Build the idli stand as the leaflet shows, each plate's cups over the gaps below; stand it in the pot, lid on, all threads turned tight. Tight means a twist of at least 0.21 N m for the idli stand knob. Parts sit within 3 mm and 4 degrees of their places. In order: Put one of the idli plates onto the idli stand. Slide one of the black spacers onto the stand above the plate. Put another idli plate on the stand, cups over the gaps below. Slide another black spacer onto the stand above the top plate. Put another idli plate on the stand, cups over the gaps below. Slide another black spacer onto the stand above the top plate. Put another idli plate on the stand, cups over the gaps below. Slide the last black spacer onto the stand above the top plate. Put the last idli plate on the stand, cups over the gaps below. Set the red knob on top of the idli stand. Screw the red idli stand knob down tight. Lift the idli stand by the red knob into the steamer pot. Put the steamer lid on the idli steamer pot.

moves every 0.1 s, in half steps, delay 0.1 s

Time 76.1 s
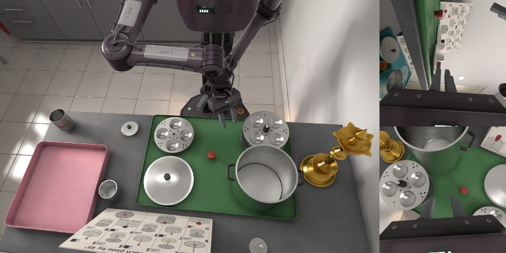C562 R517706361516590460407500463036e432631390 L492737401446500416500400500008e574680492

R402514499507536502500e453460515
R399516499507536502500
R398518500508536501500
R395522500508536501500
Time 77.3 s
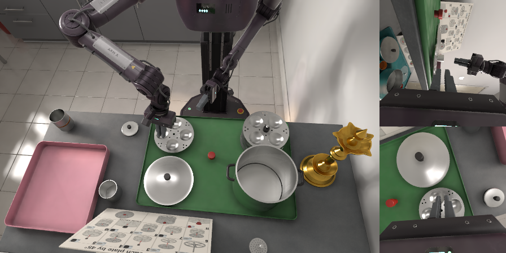C562 R450722358490596475408500540007e400629413 L492737401446500416500400500008e574679492

R480560501
R496542501500502500500
R504522502
hold
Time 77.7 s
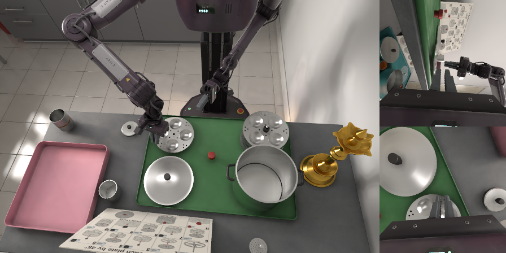C562 R446734358488597477411500545007e400633414 L492737400447500415500400500008e574679492

hold
hold
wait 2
R504498499
hold
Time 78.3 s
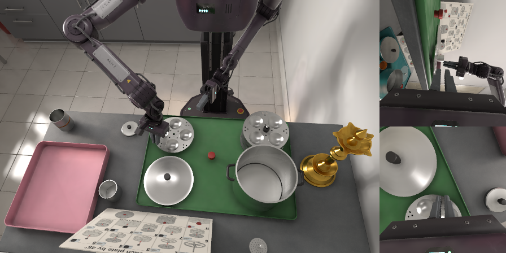C562 R446734358488597477411500545007e401634414 L492737401447500416500400500008e574679492

hold
hold
R502516503 L491498492505500493510
R502532503 L477498480508500488500
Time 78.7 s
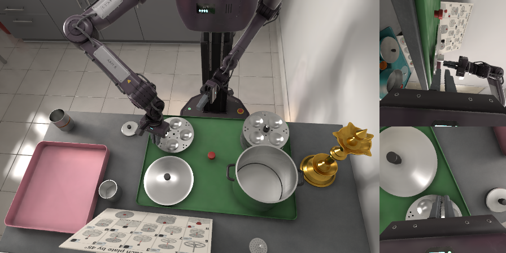C562 R446735358488597477411500545007e401634413 L492737400446501416499400500008e574679492

R501534504500498500500 L466498473512500486500
R502526503 L462500469515500483500e477508493
R502520503 L469498474513500484500
R502516503 L479498483510500490500
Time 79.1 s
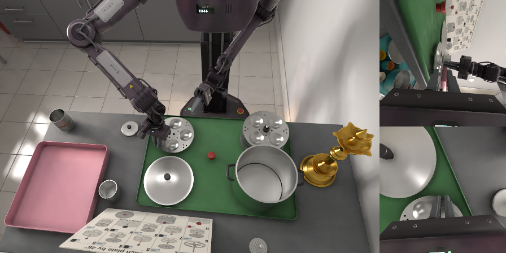C562 R446742358489597477410500544007e402637413 L484737394447515416488401490018e570680492

R502514503 L492498493
R502512503
R504508502
hold
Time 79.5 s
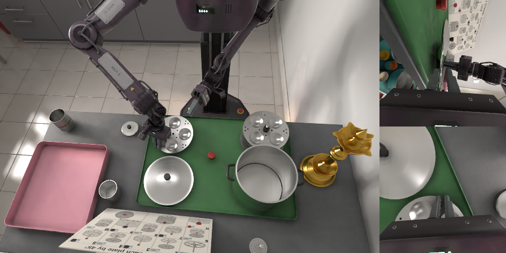C562 R446745358488597477410500544007e403638413 L482737392448519417485402487018e567681491

hold
hold
L501498502
hold
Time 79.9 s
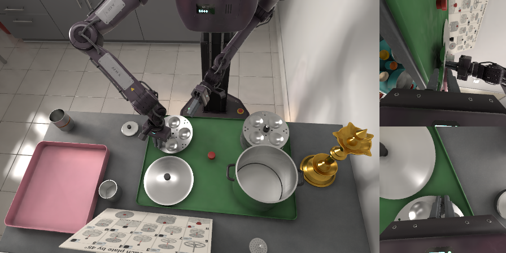C562 R446745358489597477410500544007e403639413 L482737392448519417485402487018e567681491

L502498499
hold
hold
hold
L494500489500500497500
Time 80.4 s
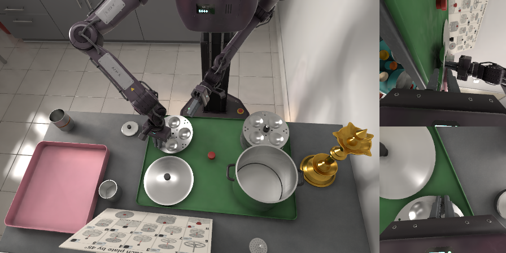C562 R446745358489597477410500544007e403639413 L482737392448519417485402487018e567681491

L487500477
L484502474502500499500
L486504476
L485504478
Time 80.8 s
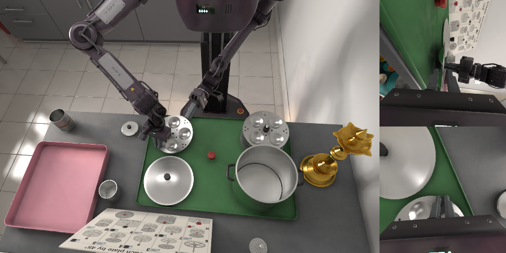C562 R446745358489597477410500544007e403639413 L478738386448520417483402486018e563683487

L488502482e494512477
L495500491
hold
hold
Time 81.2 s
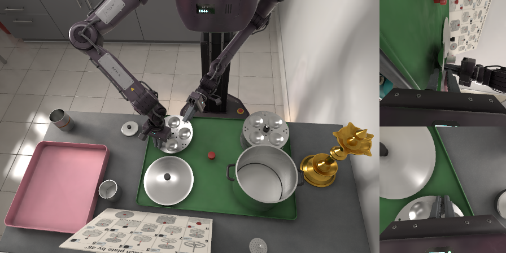C562 R446745358489597477410500544007e403639413 L477738384448520417483402487018e563684484

L501500502500500500482
hold
hold
hold
hold
